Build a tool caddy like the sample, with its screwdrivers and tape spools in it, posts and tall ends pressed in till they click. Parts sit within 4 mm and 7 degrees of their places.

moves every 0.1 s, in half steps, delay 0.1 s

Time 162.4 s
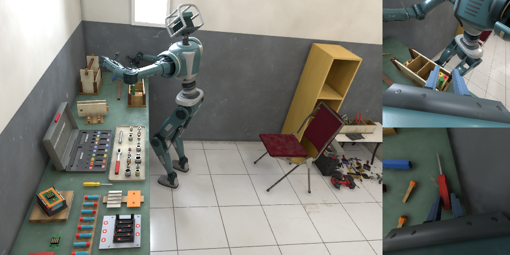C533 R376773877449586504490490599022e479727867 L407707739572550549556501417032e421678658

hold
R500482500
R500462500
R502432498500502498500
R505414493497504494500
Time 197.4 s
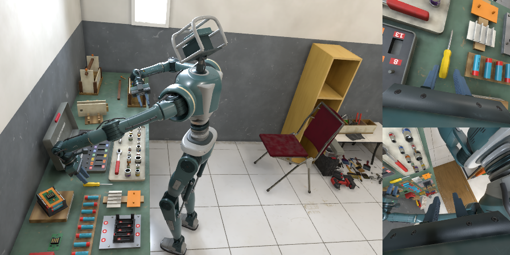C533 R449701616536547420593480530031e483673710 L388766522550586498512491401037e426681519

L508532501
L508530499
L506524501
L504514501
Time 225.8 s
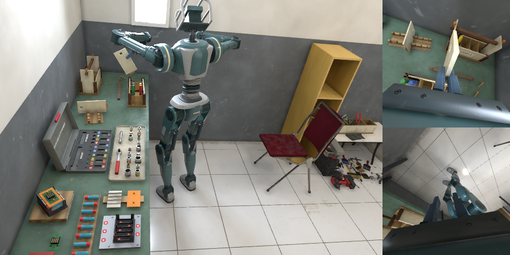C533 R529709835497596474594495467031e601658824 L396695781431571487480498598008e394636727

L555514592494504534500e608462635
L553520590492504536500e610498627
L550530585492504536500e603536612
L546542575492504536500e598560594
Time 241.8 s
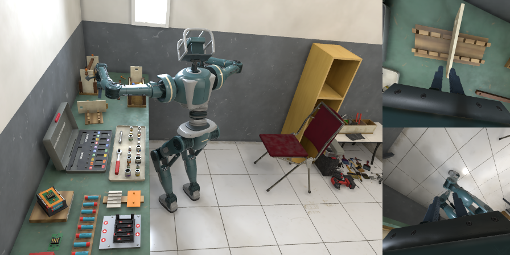C533 R537749806496596474594495468031e609697795 L355741698491600498475499597016e398690635

L401504479503496493500
L405508480501496492500
L412512483501496492500
L435516489501496494500
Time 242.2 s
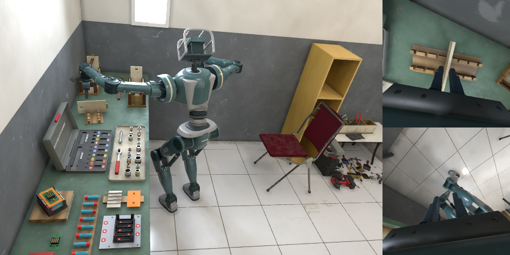C533 R537749806496596474594495468031e609697795 L335742693497600500472499596016e394688648

L460520493501496496500
L481514497
hold
hold
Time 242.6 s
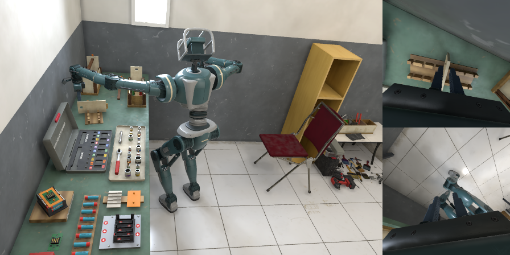C533 R537749806496596474594495468031e609697795 L327745692501600501470499595016e393689655

hold
L498514502
L498528502
L498542502
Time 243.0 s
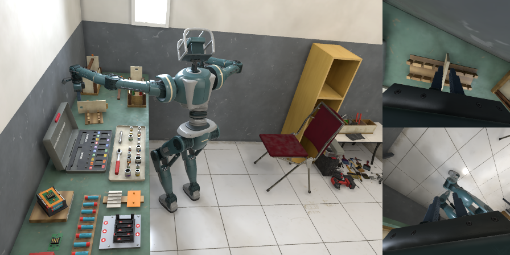C533 R537749806496596474594495468031e609697795 L327747692500600501470499595016e393690655

L500544500
L500542500e500508502
L500534500
L500518502
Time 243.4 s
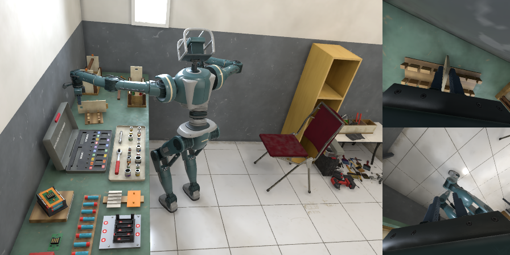C533 R537749806496596474594495468031e609697795 L327756692500600501470500595016e392692656

hold
hold
L500500498500500500484
hold
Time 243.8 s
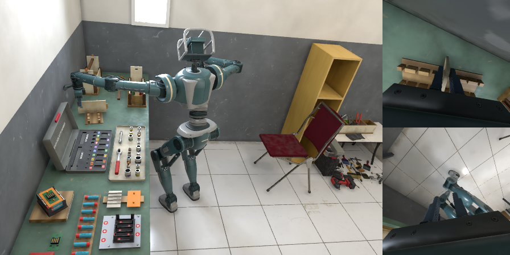C533 R537749806496596474594495468031e609697795 L327757692500600501470499595016e392693656

hold
hold
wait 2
L500484500
L500462500
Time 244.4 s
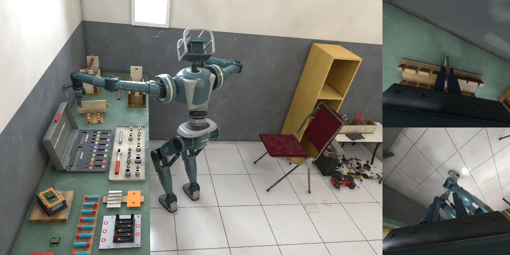C533 R537749806496596474594495468031e609697795 L327757692500600501470499595008e392693656

L502438502502502500500
L505424503506504501500
L510426510515512503500
L517436515521522504500
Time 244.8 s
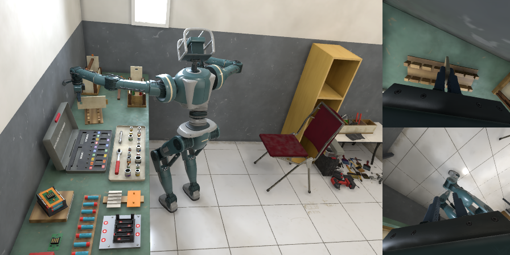C533 R537749806496596474594495468031e609697795 L327744693499600504472496596008e393688652

L522448518525528506500
L522458518527528505500
L524464520527528505500
L524466520527528505500
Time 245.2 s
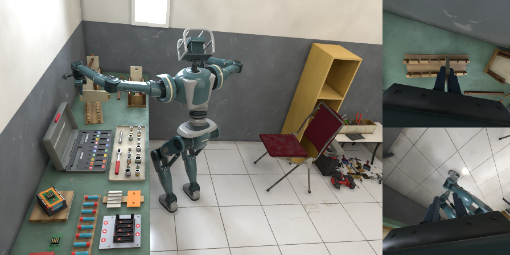C533 R537749806496596474594495468031e609697795 L332733696497597522492478597008e396689642

L526466522527528505500
L528466521527528505500
L533464523527528505500
L535464524527528505500
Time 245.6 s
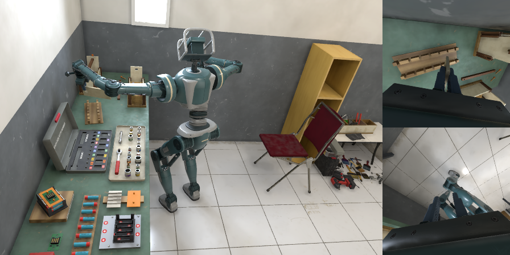C533 R537749806496596474594495468031e609697795 L337726701499591541513459591008e398691634

L535466524527526505500
L537466524527526505500
L539466525527528505500
L541464525527528505500
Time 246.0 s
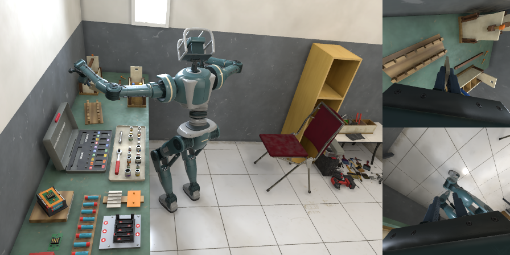C533 R537749806496596474594495468031e609697795 L345719706505581558531444577008e401693629

L543466525527528505500
L543464525527528505500
L543466527527528505500
L545466526527528505500
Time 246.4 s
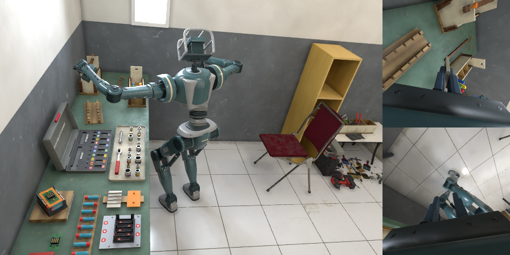C533 R537749806496596474594495468031e609697795 L354711711514569571548433556008e402694626

L547468526526528508500
L547466524526528508500
L547466524527528505500
L549468524527528505500
